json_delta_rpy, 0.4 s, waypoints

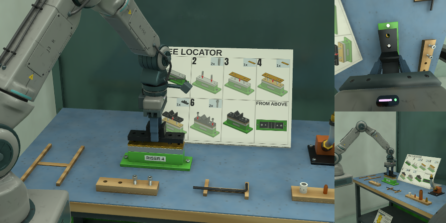R 488 -297 95, -1 0 -100, -100 8 0, 42. Base. Camera -792 -426 716, 92 7 -40, 7 -100 -1

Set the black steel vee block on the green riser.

{"arm": {"position": {"x": -0.8, "y": 1.1, "z": -5.2}, "grip": 0.29}, "base": {"forward": 0.1, "left": 0.0, "turn_left": 0.0}}
